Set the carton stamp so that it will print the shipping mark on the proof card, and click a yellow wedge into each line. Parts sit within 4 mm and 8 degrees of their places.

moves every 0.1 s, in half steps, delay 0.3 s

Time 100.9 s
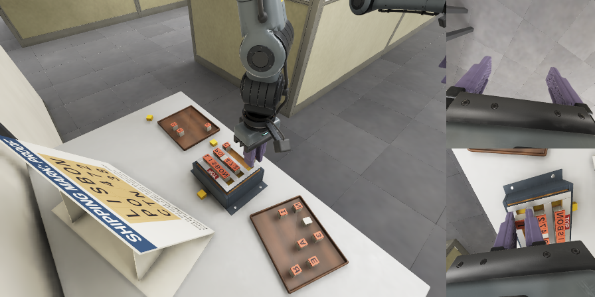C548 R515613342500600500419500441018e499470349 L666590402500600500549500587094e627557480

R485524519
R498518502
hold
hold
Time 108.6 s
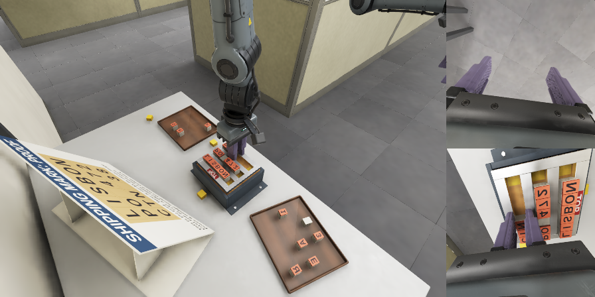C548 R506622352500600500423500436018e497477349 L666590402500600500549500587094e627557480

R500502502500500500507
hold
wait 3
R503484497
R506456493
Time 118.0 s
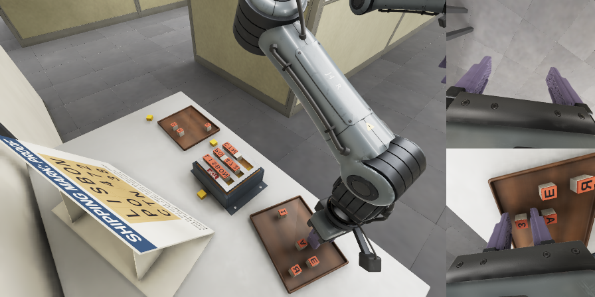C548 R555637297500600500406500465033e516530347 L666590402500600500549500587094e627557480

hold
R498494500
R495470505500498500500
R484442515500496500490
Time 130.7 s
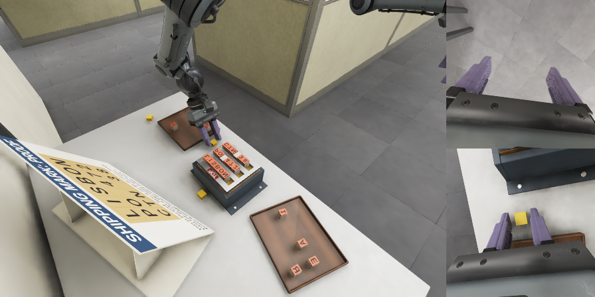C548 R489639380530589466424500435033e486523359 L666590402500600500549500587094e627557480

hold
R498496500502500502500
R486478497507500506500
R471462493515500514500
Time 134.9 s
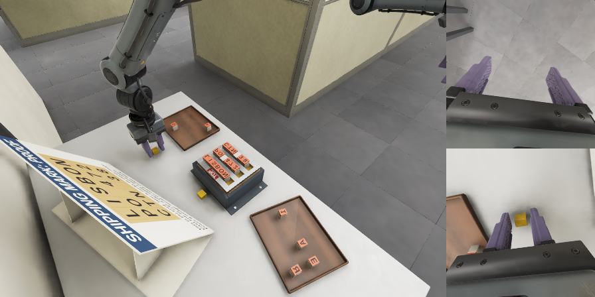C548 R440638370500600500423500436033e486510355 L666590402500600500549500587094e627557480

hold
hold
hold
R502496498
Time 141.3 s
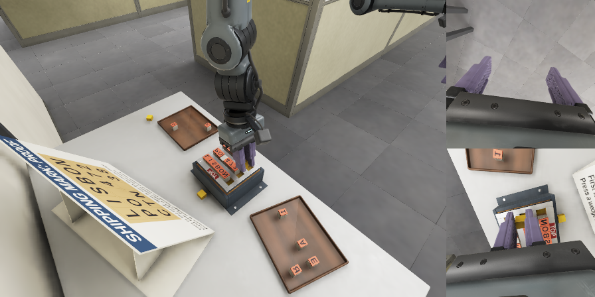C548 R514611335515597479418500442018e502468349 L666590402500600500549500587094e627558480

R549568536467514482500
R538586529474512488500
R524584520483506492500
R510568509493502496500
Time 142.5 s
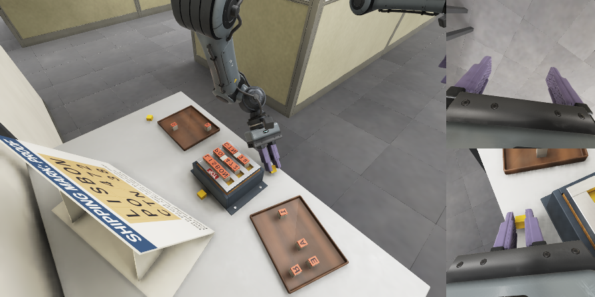C548 R535636349530570435409500458018e492527356 L666590402500600500549500587094e627558480

R500494500513500507500
R500494500523500509500
R500498502532498513500
R499502504539498517500
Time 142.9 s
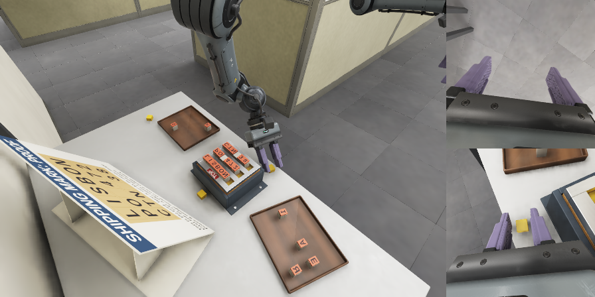C548 R535636350529571436409500458033e492526356 L666590402500600500549500587094e627558480

R499504504541500519500
R497504505542500522500
R497502505544500522500
R495502505548500523500
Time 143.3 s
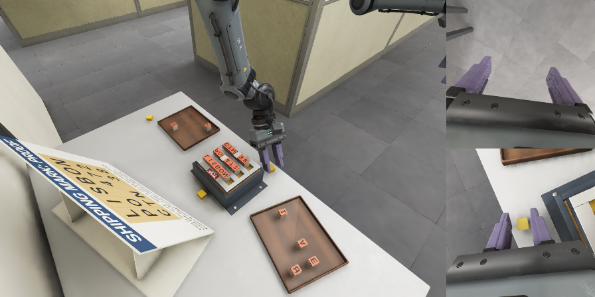C548 R535636350522586454410501457033e494510349 L666590402500600500549500587094e627558480

R495504503554500525500
R497506505555500527500
R497504505553500526500
R499504506552500526500
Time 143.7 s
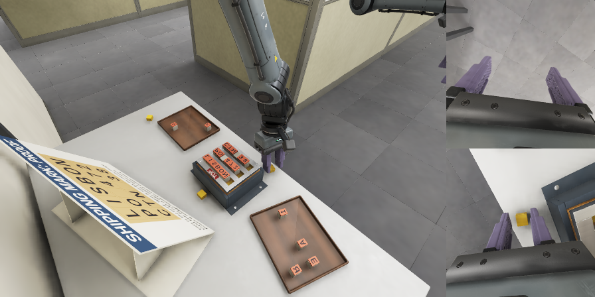C548 R535637351507598484410500457033e496500347 L666590402500600500549500587094e627558480

R499504504548500523500
R503506505535502516500
R503510505521502509500
R499508504509500504500
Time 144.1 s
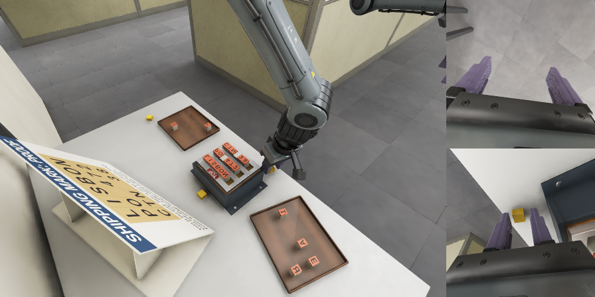C548 R534638352488596524410500457033e500510346 L666590402500600500549500587094e627558480

hold
hold
hold
R502502500500500500466
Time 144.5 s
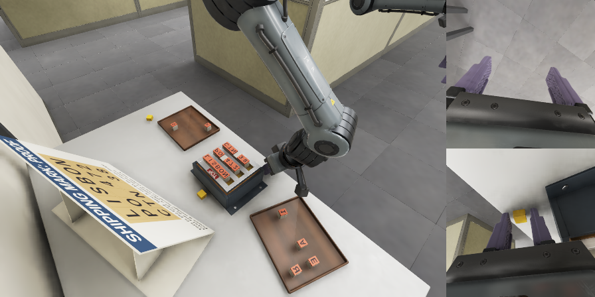C548 R534639353481589541409500458033e506520346 L666590402500600500549500587094e627558480

hold
hold
hold
hold
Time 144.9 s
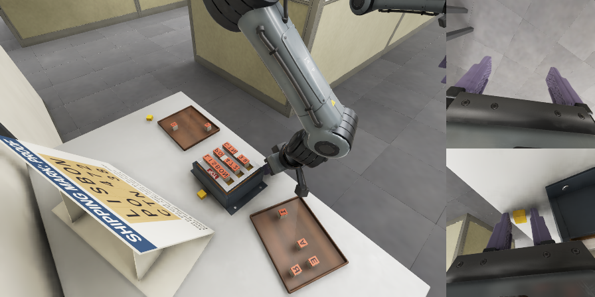C548 R534639352481589541409500458033e506520346 L666590402500600500549500587094e627558480

hold
R500496498498500500500
R500484498487500495500
R498474498474500488500
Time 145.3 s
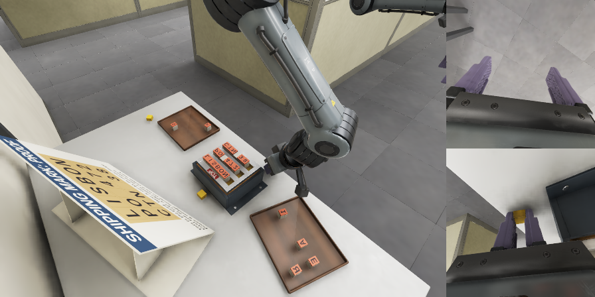C548 R534639352481589541409500458018e506520346 L666590402500600500549500587094e627558480

R498476498461500481500
R501484496450500476500
R505492497445500473500
R507494497445500471500
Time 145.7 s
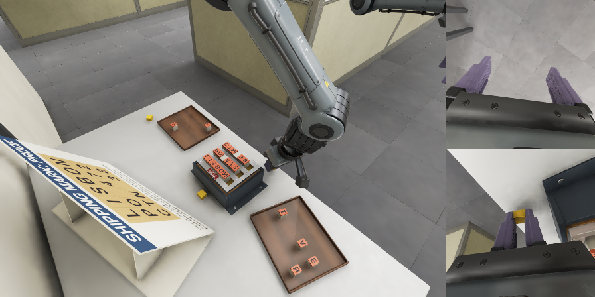C548 R534635352486595528409499458018e502513346 L666590402500600500549500587094e627558480

R505496497448500474500
R501498494452500477500
R501500496456500478500
R501502496457500480500
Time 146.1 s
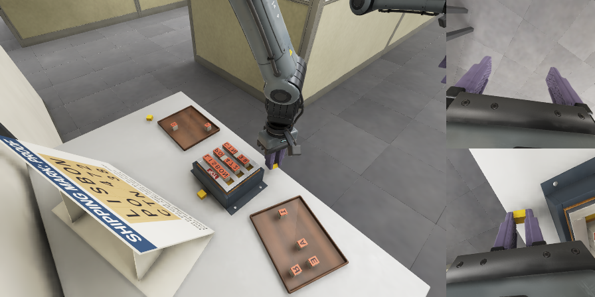C548 R535633351506599488409500458018e496498347 L666590402500600500549500587094e627558480

R501504496459500481500
R499510496459498481500
R499518494457498482500e495624538
R498524498466500486500
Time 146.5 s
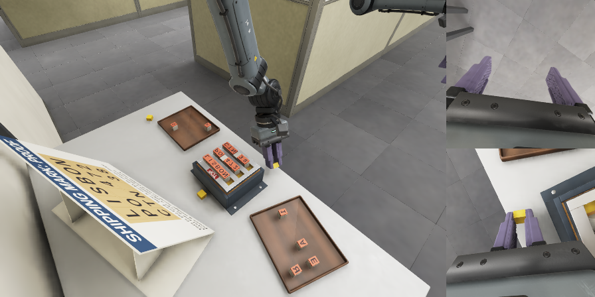C548 R535633350520588457409501458018e494503348 L666590402500600500549500587094e627558480

R502524500483500494515
R500518498494500499500
hold
hold
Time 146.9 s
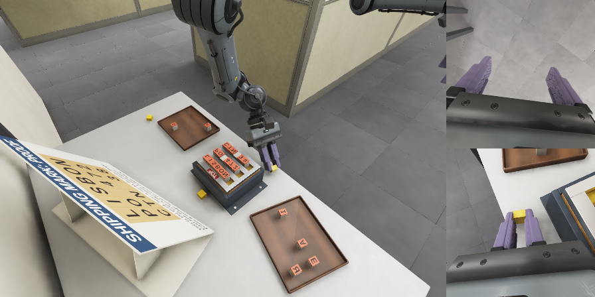C548 R535637350529572437409501458018e493525355 L666590402500600500549500587094e627557480

R502502502
R502500500505500503500
R502494498515500507500
R503492497524498512500
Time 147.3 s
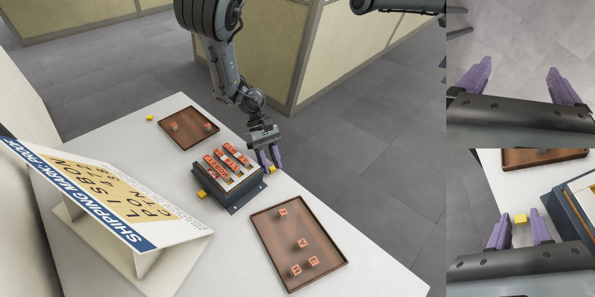C548 R535638350530571436409500458033e493528356 L666590402500600500549500587094e627557480

R503496497533498516500
R500498498539500517500
R498498498541500519500
R498498500543500520500
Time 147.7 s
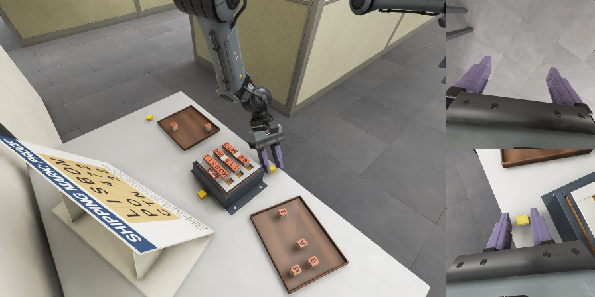C548 R536638350525580446409500458033e494520352 L666590402500600500549500587094e627557480

R498498500545500520500
R499498496546500523500
R499500496542500522500
R500504498529500515500
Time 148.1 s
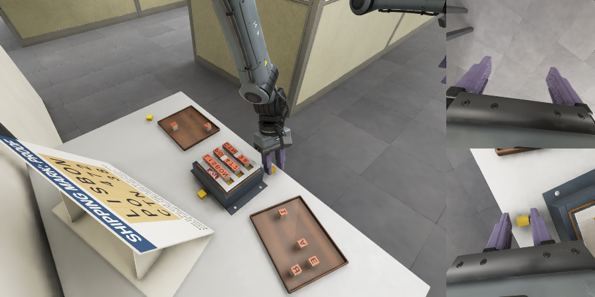C548 R536637349513595473409501458033e495503348 L666590402500600500549500587094e627557480

R500506502515500507500
R500504502505500503500
hold
hold
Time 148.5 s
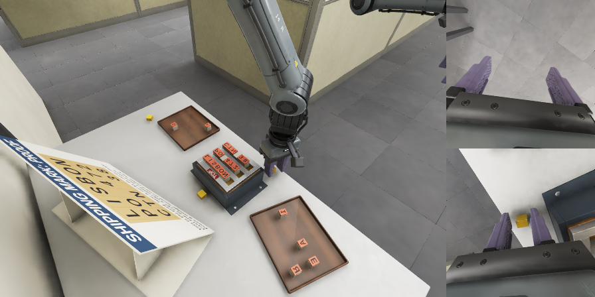C548 R536638348501600498409500458033e497502347 L666590402500600500549500587094e627557480

hold
R500500500500500500466
hold
hold
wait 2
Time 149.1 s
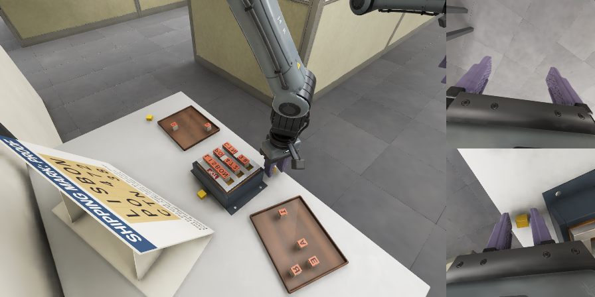C548 R536638349500600500409500458033e497503347 L666590402500600500549500587094e627557480

hold
R500490500
R498464500
R489434493500498500500
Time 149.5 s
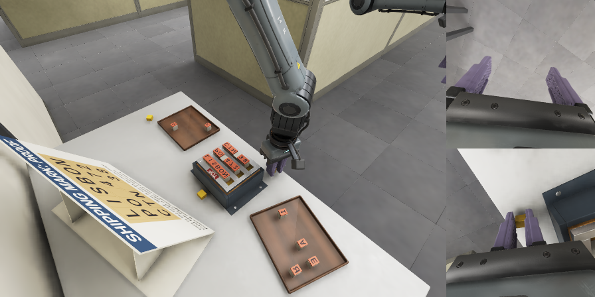C548 R536638348500600500409500458018e497503347 L666590402500600500549500587094e627557480

R473408482500494500500
R452402469500490500500
R427424453502484500500
R408452442502478500500
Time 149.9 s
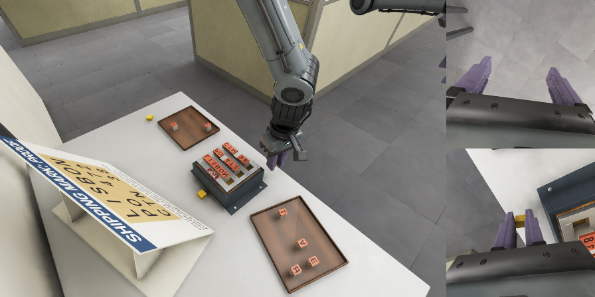C548 R534627348500600499410500457018e496496347 L666590402500600500549500587094e627557480

R402480437500476500500
R407502442500480500500
R426518455500484500500
R453526471500488500500
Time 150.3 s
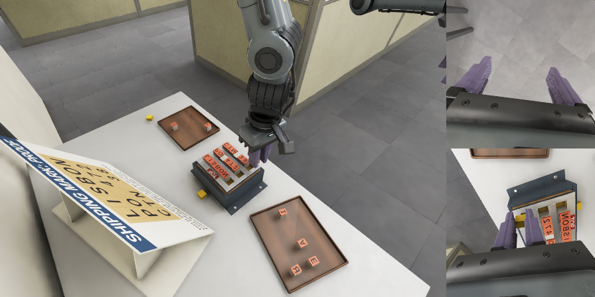C548 R517613337500600500417500445018e493474351 L666590402500600500549500587094e627557480

R480526487
R497520497
R500510500
hold
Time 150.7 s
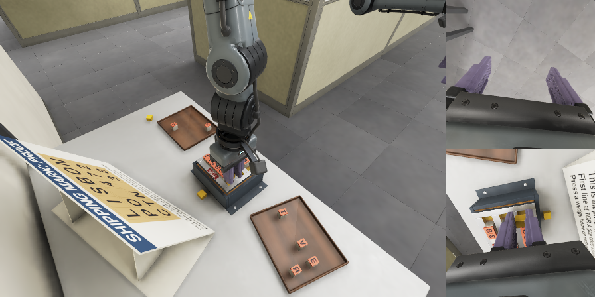C548 R503617328500600500423500436018e493474351 L666590402500600500549500587094e627557480

R500500500
hold
R500502500
R500506502
R500508502
hold
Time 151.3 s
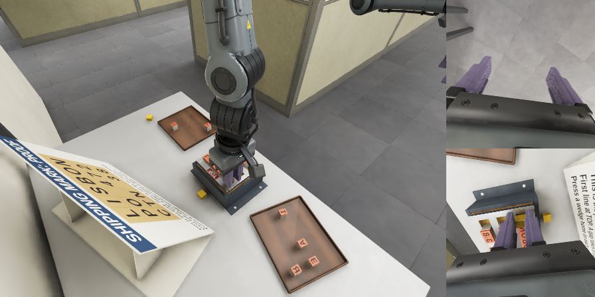C548 R503618328500600500423500436018e494477350 L666590402500600500549500587094e627557480

R496500499
R495500497
hold
R500504500
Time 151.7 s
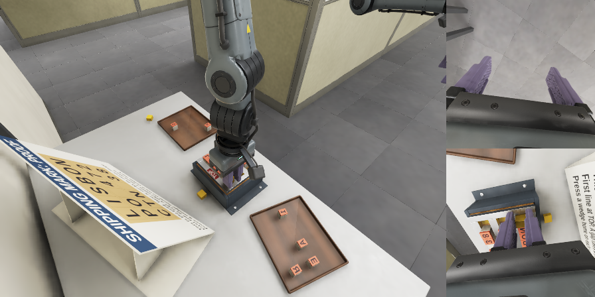C548 R503620328500600500423500436018e494478350 L666590402500600500549500587094e627557480

R502506500
hold
R502500500
hold
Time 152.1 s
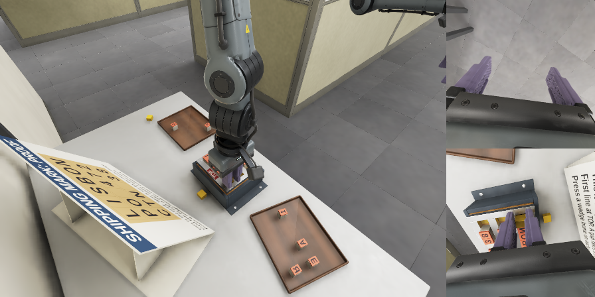C548 R502620328500600500423500436018e494478350 L666590402500600500549500587094e627557480

hold
R502506500
R502512498
R500510500
R500504500
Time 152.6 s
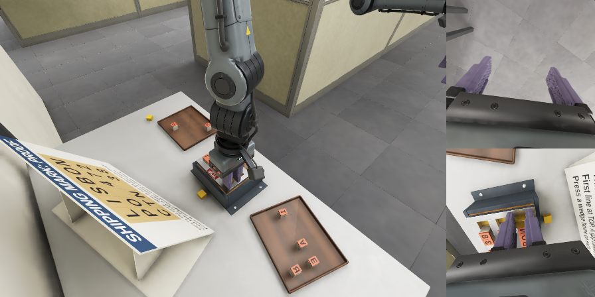C548 R503620328500600500423500436018e494479350 L666590402500600500549500587094e627557480

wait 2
R500512500
R500518500
R500524502
R502528502
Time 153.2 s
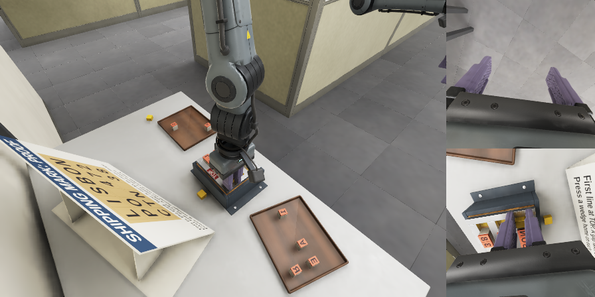C548 R503622328500600500423500436018e494480350 L666590402500600500549500587094e627557480

hold
hold
R502514500
R502502500
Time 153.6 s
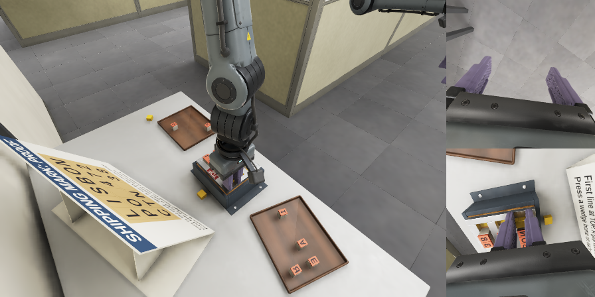C548 R503622328500600501423501436018e494480349 L666590402500600500549500587094e627557480

R500496500
R500492500
R500490500
R500494500500500500500
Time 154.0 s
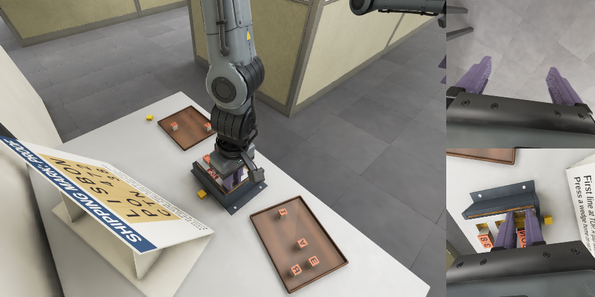C548 R503622328500600500423500436018e494480350 L666590402500600500550500587094e627558480

hold
hold
R500502500
R500506500502500500510
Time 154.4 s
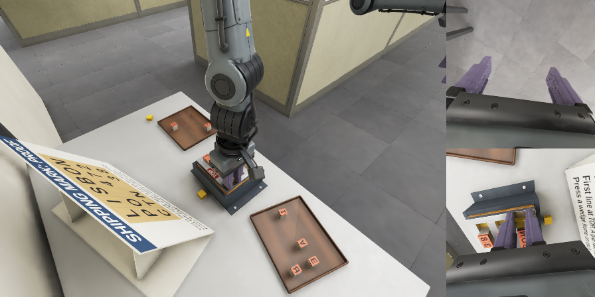C548 R503621328500600499423499436018e494479350 L666590402500600500549500587094e627557480

R500504500502500500507
hold
hold
hold
hold
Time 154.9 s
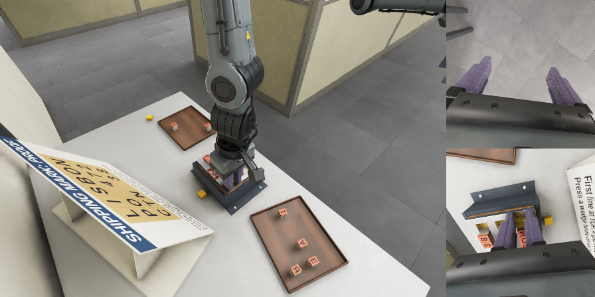C548 R503622328500600500423500436018e494480350 L666590402500600500549500587094e627557480

R500496500
R497474503e494478509
R490450510502502500508
R465444535507510506500
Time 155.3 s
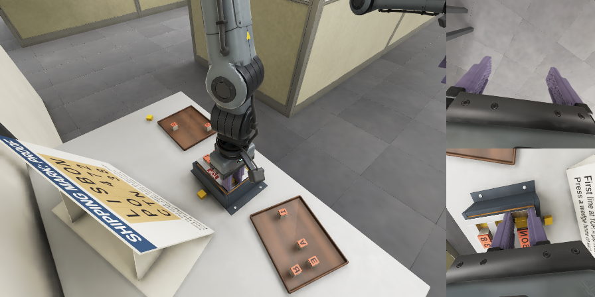C548 R503622328500600500423500436025e494480350 L666590402500600500549500587094e627557480

R440452564514518511500
R423478585520522513500
R418502592522524513500
R415516596522526513500
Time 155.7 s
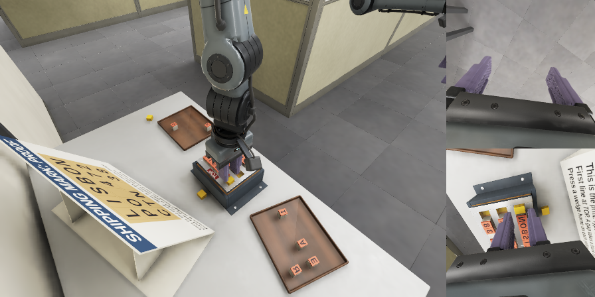C548 R499613332498600502421500438026e493471353 L666590402500600500549500587094e627557480

R415522596522526511500
R413522593523524509500
R413522593523524509500
R415522594523524509500
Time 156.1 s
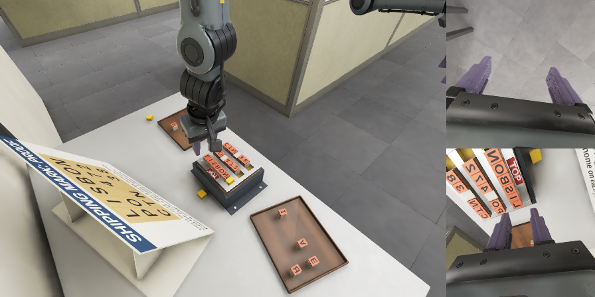C548 R482612352490598519411500454033e493469353 L666590402500600500549500587094e627557480

R415522596523524507500
R415522594523526505500
R413520593523526505500
R413520593524524503500
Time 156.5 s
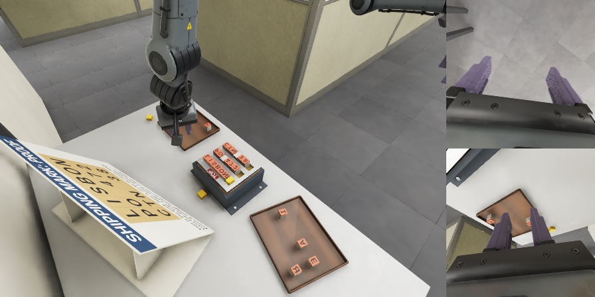C548 R463617373489592537404500471033e492478351 L666590402500600500549500587094e627557480

R413524593524524503500
R417526588524524501500
R424528583522522501500
R439532570516518500500
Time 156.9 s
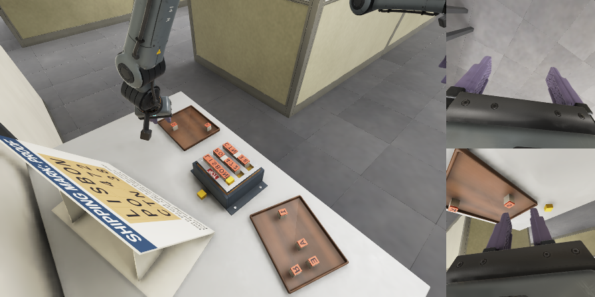C548 R444621394495583555400500491033e490498350 L666590402500600500549500587094e627557480

R457536552511512498500
R475532527506506499500
R492526506
R501516496
